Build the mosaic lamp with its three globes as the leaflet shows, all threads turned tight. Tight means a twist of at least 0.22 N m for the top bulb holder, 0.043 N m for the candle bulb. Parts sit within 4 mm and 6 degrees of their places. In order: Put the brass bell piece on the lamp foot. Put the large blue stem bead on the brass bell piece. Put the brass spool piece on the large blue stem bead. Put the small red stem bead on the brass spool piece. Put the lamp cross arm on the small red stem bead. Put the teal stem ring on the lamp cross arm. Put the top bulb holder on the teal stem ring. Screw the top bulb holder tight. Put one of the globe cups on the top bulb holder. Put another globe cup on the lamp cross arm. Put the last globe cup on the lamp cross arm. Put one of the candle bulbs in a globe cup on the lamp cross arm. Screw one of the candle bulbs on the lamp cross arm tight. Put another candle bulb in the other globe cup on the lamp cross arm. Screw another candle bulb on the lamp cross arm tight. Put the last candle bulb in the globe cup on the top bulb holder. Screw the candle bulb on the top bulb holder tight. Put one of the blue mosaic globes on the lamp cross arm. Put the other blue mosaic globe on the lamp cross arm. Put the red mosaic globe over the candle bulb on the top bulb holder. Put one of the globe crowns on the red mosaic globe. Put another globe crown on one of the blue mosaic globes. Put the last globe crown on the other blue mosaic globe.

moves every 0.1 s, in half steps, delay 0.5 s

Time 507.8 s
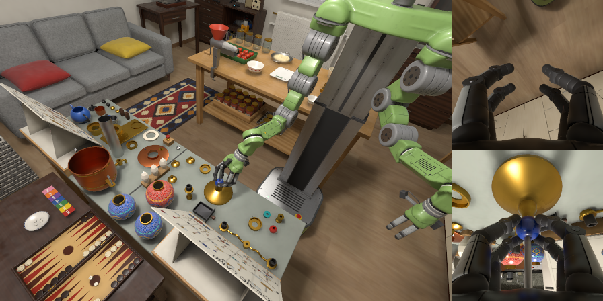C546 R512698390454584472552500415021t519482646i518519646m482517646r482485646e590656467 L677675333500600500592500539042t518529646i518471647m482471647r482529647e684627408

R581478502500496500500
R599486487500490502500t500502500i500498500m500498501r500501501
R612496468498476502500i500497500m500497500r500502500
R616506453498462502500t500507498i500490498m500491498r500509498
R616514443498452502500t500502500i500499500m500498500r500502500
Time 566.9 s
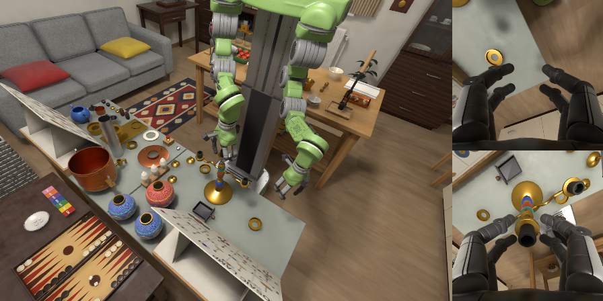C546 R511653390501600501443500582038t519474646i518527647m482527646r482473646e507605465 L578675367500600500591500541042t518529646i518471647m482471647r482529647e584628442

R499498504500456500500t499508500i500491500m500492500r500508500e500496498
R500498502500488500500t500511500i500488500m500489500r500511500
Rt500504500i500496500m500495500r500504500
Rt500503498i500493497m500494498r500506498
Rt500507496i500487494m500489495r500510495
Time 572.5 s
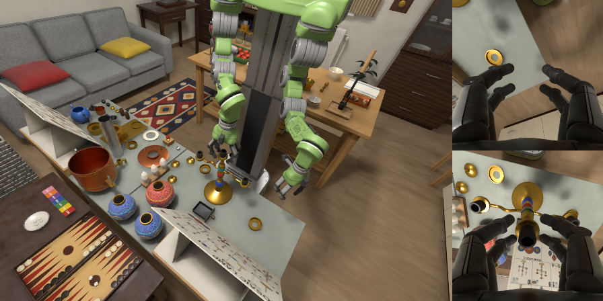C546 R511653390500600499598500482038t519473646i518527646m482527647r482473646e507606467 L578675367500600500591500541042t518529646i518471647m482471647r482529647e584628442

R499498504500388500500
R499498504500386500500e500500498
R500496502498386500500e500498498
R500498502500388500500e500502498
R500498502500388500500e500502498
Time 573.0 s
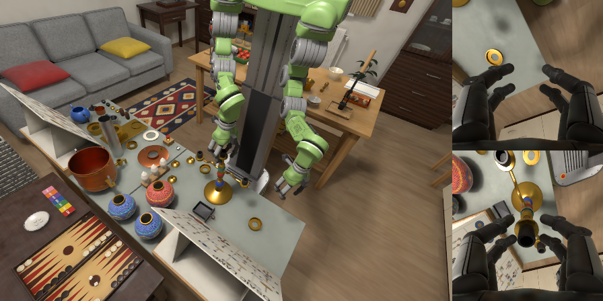C546 R511653390501600500574500567038t519473646i518527646m482527647r482473646e507605466 L578675367500600500591500541042t518529646i518471647m482471647r482529647e584627442

R499500504500386500500e500500498
R499498504500386500500e500498500
R499498504500388500500e500500500
R499500504500388500500e500504498
R500498502500386500500e500500500
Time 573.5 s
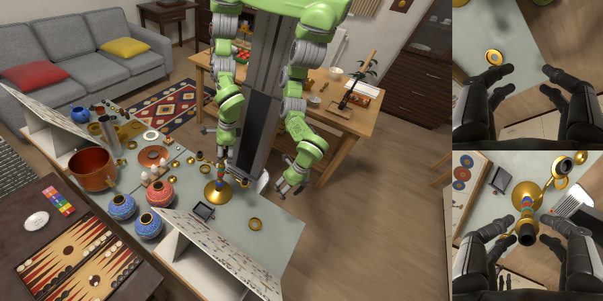C546 R511653390501600501482500598038t519473646i518527646m482527647r482473646e507604466 L578675367500600500591500541042t518529646i518471647m482471647r482529647e584628442

R500498502500388500500e500500500
R500498502500404500500
R499500504500426500500t500502500i500498500m500497500r500502500
R499498504500460500500t500508500i500492500m500492500r500507500
R499498504500490500500t500511500i500489500m500488500r500511500
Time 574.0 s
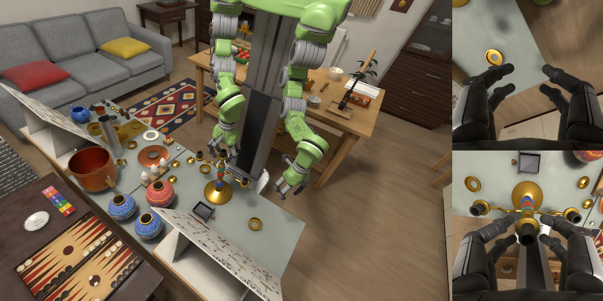C546 R511653390500600501407499536038t519473646i518527646m482527647r482473646e507605466 L578675367500600500591500541042t518529646i518471647m482471647r482529647e584628442

Rt500503500i500498500m500498500r500502500
Rt500503499i500494498m500493498r500506498
Rt500507497i500487495m500488495r500511496
Rr500511496
Rt500509497i500486495m500487495r500511496
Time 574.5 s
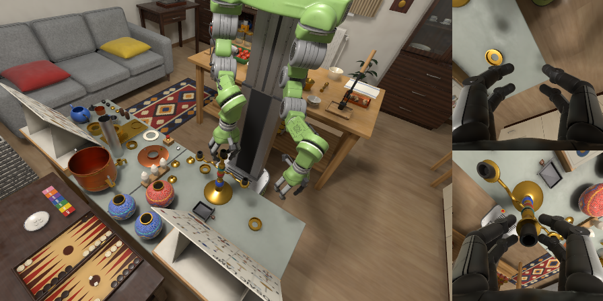C546 R511653390499600501404499473029t519478646i518523646m482523647r482477646e507603466 L578675367500600500591500541042t518529646i518471647m482471647r482529647e584628442

hold
R501498504500506500500
R501498504500530500500
R501498504498560500500t499508497i500485495m500487495r500511496
R499498504498588500500t499510495i500483493m500485493r500514494
R499498504500608500500t499511495i500481492m500482492r500516493
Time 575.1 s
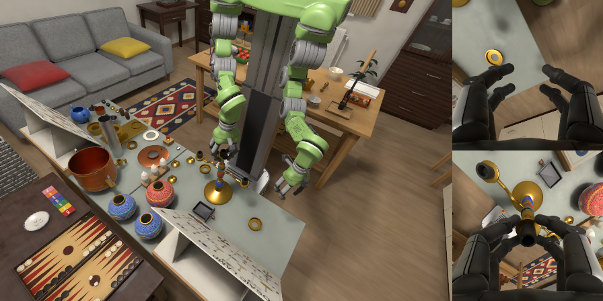C546 R511653390499600501403499474019t519483646i518518645m482516645r482484645e507603466 L578675367500600500591500541042t518529646i518471647m482471647r482529647e584628442

R500498502500618500500t500513495i500480492m500482492r500517493
R501498504500620500500
R499498504498620500500
R499498504500620500500
R499498504500618500500e499508496
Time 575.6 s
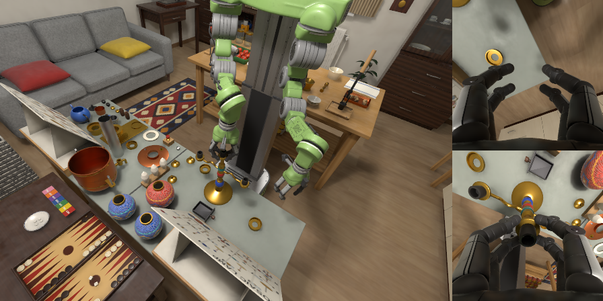C546 R511653390500600501402499522019t519483645i518518645m482516645r482485644e507606466 L578675367500600500591500541042t518529646i518471647m482471647r482529647e584628442

R499498504500618500500
R499498504500618500500e500504498
R499498504500620500500e500500498
R499498504500620500500e500498500
R499498506500620500500e500502500
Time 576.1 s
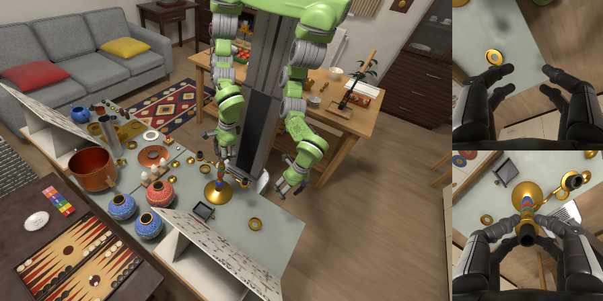C546 R511653390501600500484500599018t519483645i518517645m482515645r482485645e507612464 L578675367500600500591500541042t518529646i518471647m482471647r482529647e584628442

R499498506500618500500t499513494m500484493r500518492e500500500
R499498506500618500500e500500500
R499498506500620500500e500500500
R501498506500620500500e500500500
R501498506500620500500e500498500
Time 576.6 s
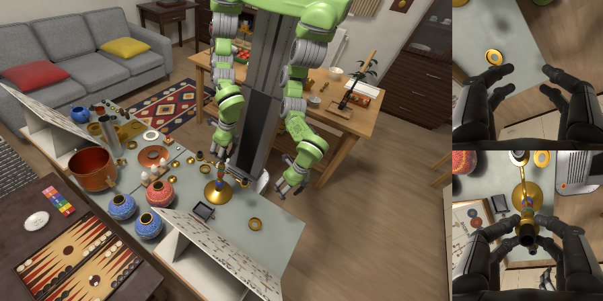C546 R511653390500600499572500569018t519483646i518517645m482515645r482484645e507613464 L578675366500600500591500541042t518529646i518471647m482471647r482529647e584628442

R501498506500618500500e500500498
R501498506500620500500e500500498
R501498506498620500500e500500500
R503498507498620498500e500498498
R503498507500616498500e501498496
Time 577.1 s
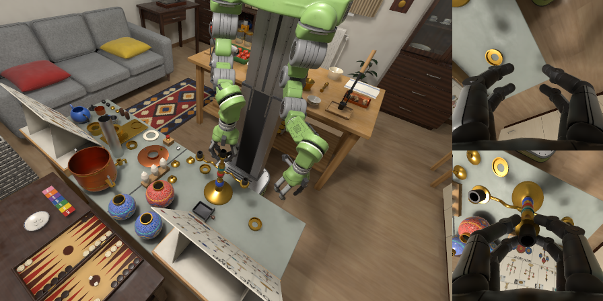C546 R511653390499600499595500470017t519483645i518517645m482515645r482484645e507613464 L578675366500600500591500541042t518529646i518471647m482471647r482529647e584628442

R503498507500600500500e501498494
R503498505500580500500t499509496i500485494m500487495r500513494
R503498505500548500500t500503499i500495499m500496499r500505499
Rt500499500i500501500m500501500r500499500
Rt500499500r500499500
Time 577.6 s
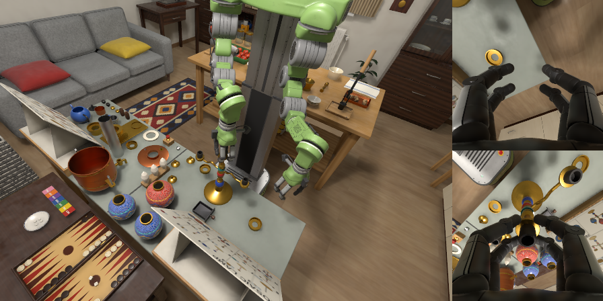C546 R511653390499600499519500402017t519484645i518517645m482515645r482485644e508613464 L578675367500600500591500541042t518529646i518471647m482471647r482529647e584628442

R501498504500500500500t500498500i500501500m500501500r500498500
Rt500498500i500501500m500501500r500498500
R501498504500494500500t500494500i500505500m500506500r500493500
R501498504500468498500t500494501i500507500m500508500r500491501
R500498502500436498500t500495501m500508500
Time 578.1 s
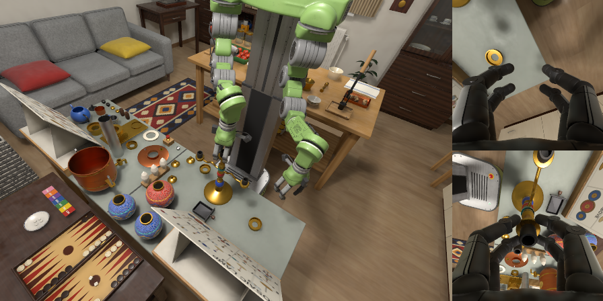C546 R511653390498600500470500405022t519482645i518520646m482519646r482483645e508614464 L578675367500600500591500541042t518529646i518471647m482471647r482529647e584628442

R498498502498408500500t499497501e499480506 Le500502498
R497500504498390500500m500502501r500498501
R499500504500382500500m500500501
R499500504500380500500t500499500
R500498502500380500500m500499500
R500498502500380500500
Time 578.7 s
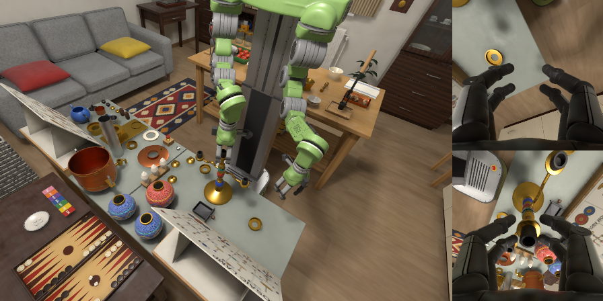C546 R511653390499600500501500400035t519475646i518527646m482527646r482474646e508613464 L578675367500600500591500541042t518529646i518471647m482471647r482529647e584628442

R500498502500380500500i500500501
R499498504500380500500e500492498
R499498504500380500500
R499498504500380500500e500498498
R500498502498380500500e500504498 Le500494500
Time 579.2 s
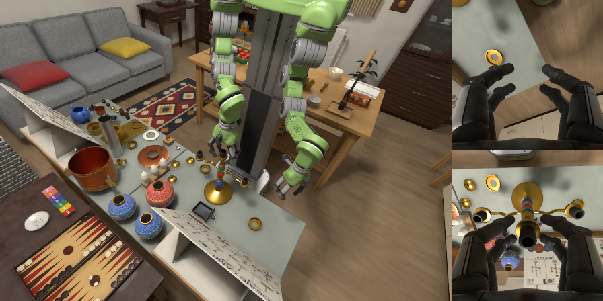C546 R511654390500600499588500452038t518473646i518527646m482528647r482473647e507608466 L578675367500600500591500541042t518529646i518471647m482471647r482529647e584628442

R500498502500380500500
R500498502500380500500e500494498
R499498504500380500500e500502498
R499500504500382500500e500504500
R500498502498380500500e500498498
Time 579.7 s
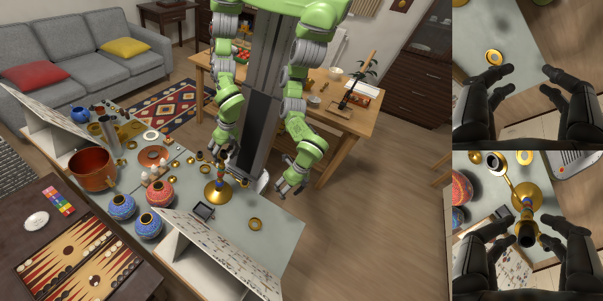C546 R511653390501600500583499555038t518473646i518528647m482527647r482473647e507605466 L578675367500600500591500541042t518529646i518471647m482471647r482529647e584628442

R499498504500380500500e500500498
R499498504500380500500e500502498
R500498502500380500500e500500498
R500498502500380500500e500498500
R499498504500380500500e500500500
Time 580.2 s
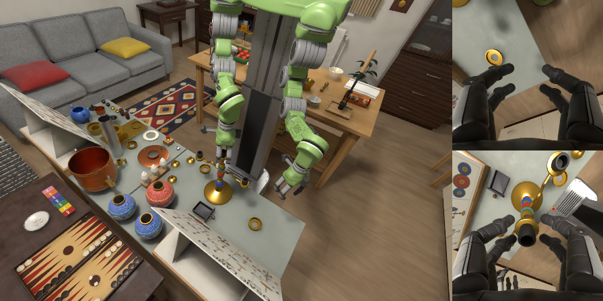C546 R511653390501600501491500600038t518473646i518527647m482527647r482473647e507605466 L578675367500600500591500541042t518529646i518471647m482471647r482529647e584628442

R499498504500382500500
R499498504500398500500e500502500 Le500498498
R500498502500420500500t500502500i500496500m500497500r500503500
R500500502500456500500t500508500i500491500m500492500r500508500
R500498502500488500500t500512500i500488500m500488500r500512500
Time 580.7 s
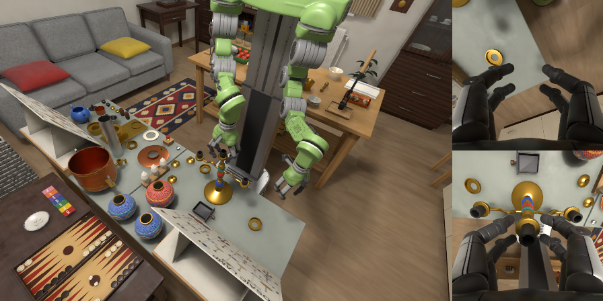C546 R511653390500600501404499528038t518473646i518527647m482527647r482473647e507605465 L578675367500600500591500541042t518529646i518471647m482471647r482529647e584628442

Rt500502499i500495498m500496499r500504499
R499498504t500505497i500488495m500490496r500510496
Rt500509495i500482492m500484493r500515493
Rt500510497r500514495
Rt500511497i500481493m500484494r500516494
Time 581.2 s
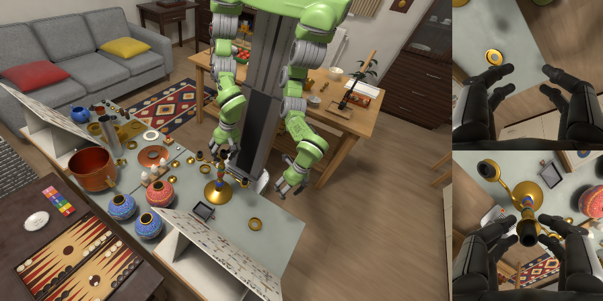C546 R511653390499600501404499471028t518478646i518522647m482523647r482478647e508604466 L578675367500600500591500541042t518529646i518471647m482471647r482529647e584627442

Rt500512496i500479492m500482493r500518493
R501496504498506500500t500512495i500478491m500481492r500519492
R501498504498530500500i500478490r500518492
R501498504500560500500
R499498504500590500500
R499498504500610500500
R499498504500618500500
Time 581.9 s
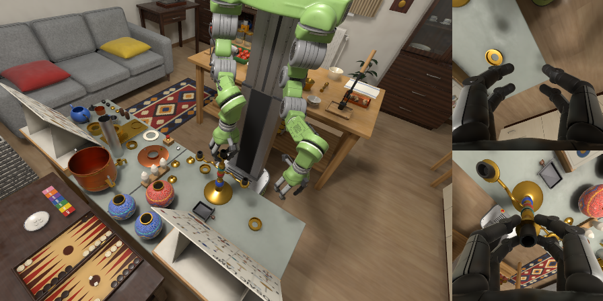C546 R511654390499600501404499472018t519483645i518517646m482516645r482485645e507604466 L578675367500600500591500541042t518529646i518471647m482471647r482529647e584627442

R499498504500620500500
R499498504498620500500
R499498504498618500500e498514498
R499498504500618500500
R499498504500620500500e501502496
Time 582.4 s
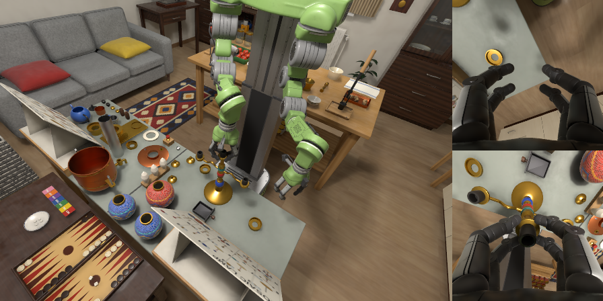C546 R511654390499600501405499531017t519483645i518517646m482516645r482485645e507608465 L578675367500600500591500541042t518529646i518471647m482471647r482529647e584627442

R499498504500620500500e500500500
R501498506500618500500e500500500
R501498506500620500500e500500500
R499498506500620500500e500500500
R499498506500620500500t499513495i501480491m501484493r501520492e500500500
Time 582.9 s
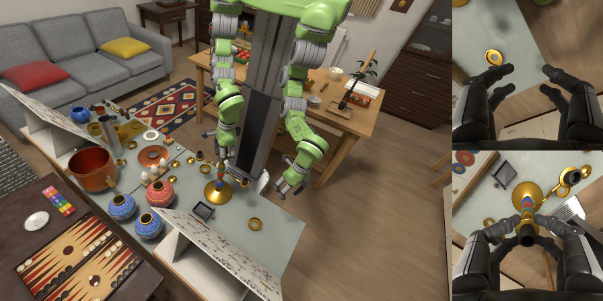C546 R511654390501600500482500598017t519483645i518517645m482515645r482484645e507613464 L578675367500600500591500541042t518529646i518471647m482471647r482529647e584627442

R501498506500620500500
R501498506500618500500e501504496
R501498506500618500500e501500496
R501498506500618498500e500498498
R501498506498620498500e500498498
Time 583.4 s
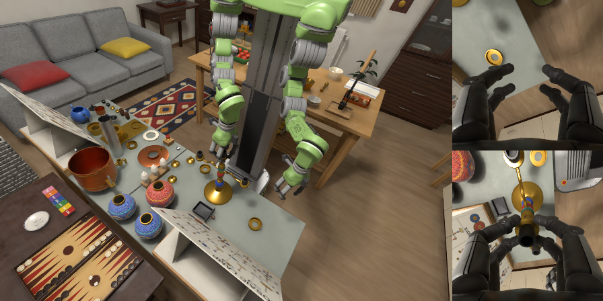C546 R511654390500600499578500563017t519483645i518516645m482515645r482484645e507613465 L578675366500600500591500541042t518529646i518471647m482471647r482529647e584627442

R501498506500620500500e501498496
R501498506500620500500e501498494
R503498507500620500500i501480491m501482493r501519492e501498496
R503498507498616500500e501496496
R503498505498602498500e501498496
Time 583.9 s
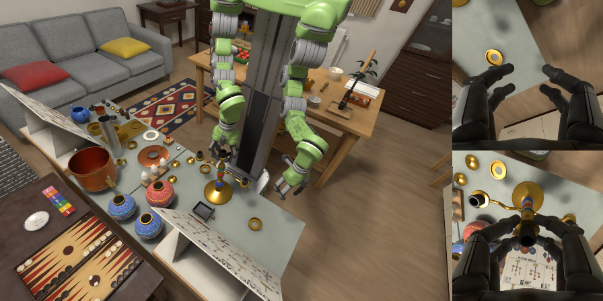C546 R511654390499600499593500462017t519483645i518516645m482515645r482484645e507614464 L578675366500600500591500541042t518529646i518471647m482471647r482529647e584627443

R503498505498580498500t500509496i501484493m501486494r501514494
R503498505500548500500t500503499i500494498m500495498r500505498
Rt500499500i500501500m500501500r500499500
R501498504500504500500t500499500m500501500r500499500
R501498504t500498500i500501500m500501500r500498500
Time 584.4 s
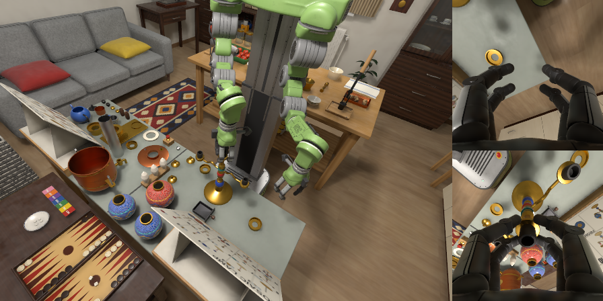C546 R511654390498600500511500401017t519483645i518517645m482516645r482484645e508614464 L578675367500600500591500541042t518529646i518471647m482471647r482529647e584627443

Rt500498500i500501500m500501500r500498500
R502498502500494498500t500494500i500505500m500506500r500493500
R502498502500468498500t500494501i500507500m500508500r500491501
R499498504500438500500t500495501m500508500r500492501
R499498504500408500500t500497501m500504501r500496501
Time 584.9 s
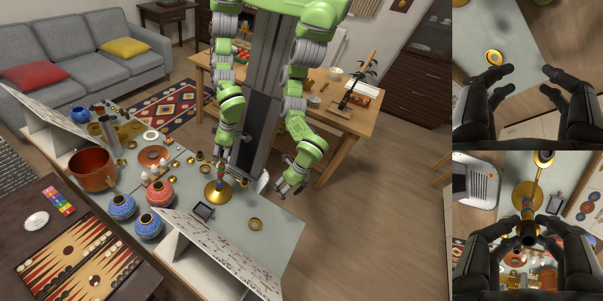C546 R511654390498600500472499404021t519482645i518519646m482519646r482483645e508614464 L578675367500600500591500541042t518529646i518471647m482471647r482529647e584627443

R499498504500390500500m500501501
R497500504500382500500
R497500504500382500500
R499498504500380500500i500500501
R500498502500380500500t500499500
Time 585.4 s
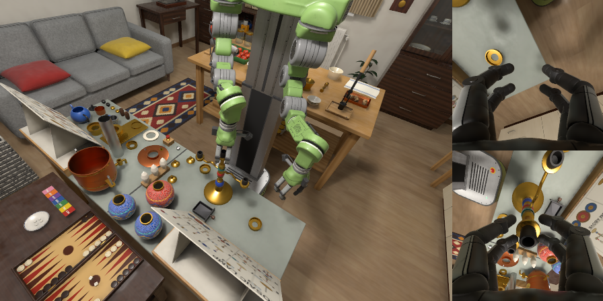C546 R512654390499600500494500400034t519475646i518526646m482526646r482474646e508613464 L578675367500600500591500541042t518529646i518471647m482471647r482529647e584627442

R500498502500382500500
R499498504500382500500
R499498504500382500500
R499498504500380500500e498494500
R500498502500380500500e499502496
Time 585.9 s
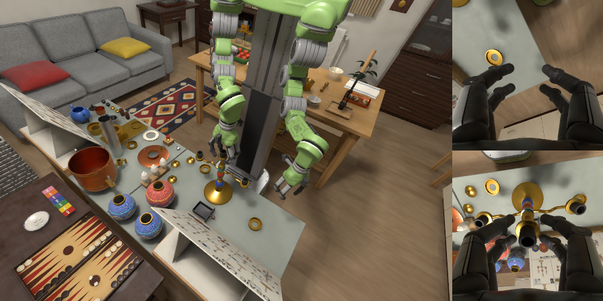C546 R511654390500600499583500444037t519474646i518527646m482527647r482473646e507609466 L578675367500600500591500541042t518529646i518471647m482471647r482529647e584627442

R500498502500380500500e498502498
R500498502500382500500e498498498
R499498504500382500500e500500498
R499498504500380500500e500500498
R500498502500380500500e500500498
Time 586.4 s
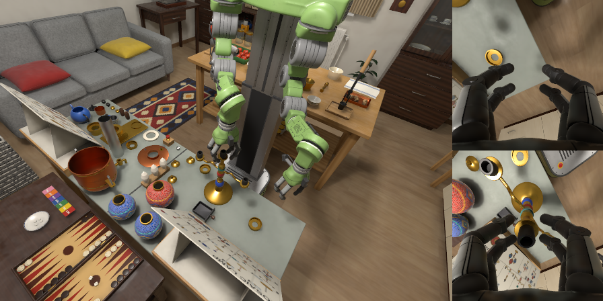C546 R511654390500600500589500546038t519473646i518527647m482527647r482473646e507605467 L578675367500600500591500541042t518529646i518471647m482471647r482529647e584627442

R500500502500380500500e500502498
R499500504500380500500e500502498
R499498504500380500500e500500498
R499498504500382500500e500500500
R499498504500382500500e500500500
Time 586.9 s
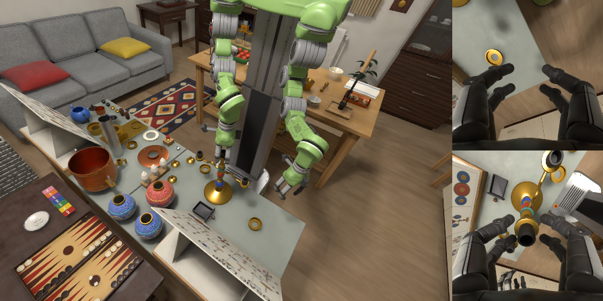C546 R511654390501600500502500600038t519473646i518527647m482527647r482473646e507605466 L578675367500600500591500541042t518529646i518471647m482471647r482529647e584627442

R500498502500384500500e500500498
R500498502500398498500
R500500502500420498500t499502500i500496500m500497500r500502500e500498498
R497498504500456500500t499505500i500494500m500495500r500505500
R499498504500488500500i500494500m500495500
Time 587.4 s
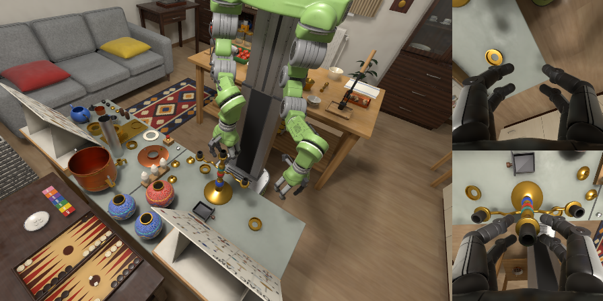C546 R511654390500600501413499549038t519473646i518527647m482527647r482473646e507605466 L578675367500600500591500541042t518529646i518471647m482471647r482529647e584627442

Rt500505500i500494500m500495500r500505500
Rt500505500i500494500m500495500r500505500
Rt500505500i500499499m500495500
Rt500505500i500500499m500495500r500505500
R499500504500506500500t500499500m500499500r500504500
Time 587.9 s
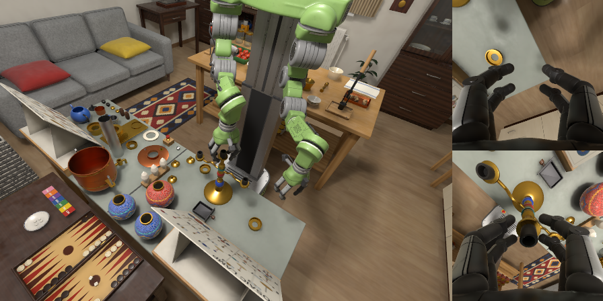C546 R511654390499600501404500473033t518475646i518524647m482525647r482475646e507605466 L578675367500600500591500541042t518529646i518471647m482471647r482529647e584628442

R499500504500530500500t500499500r500505501
R500500502498560500500r500502500
R500500502498590500500t500508497i500490497m500489496r500508496
R500498502500610500500t500515495i500481493m500480492r500516492
R500498502500616500500t500519492i500475489m500474488r500523488
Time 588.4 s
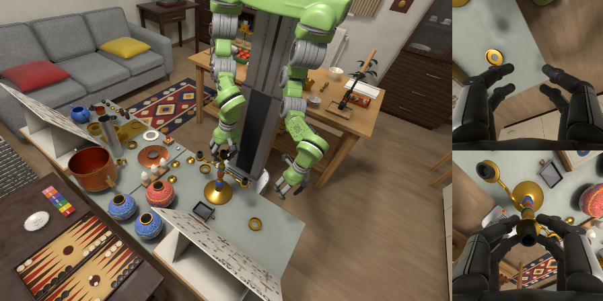C546 R511654390499600501404500474024t518482647i518522647m482519647r482482646e507604466 L578675367500600500591500541042t518529646i518471647m482471647r482529647e584628442

R499498504500618500500i500476490m500476489
R499498504500620500500m500477490r500522490
R499498504500620500500e499512496
R499498504500620500500
R497498504500618500500e500504498
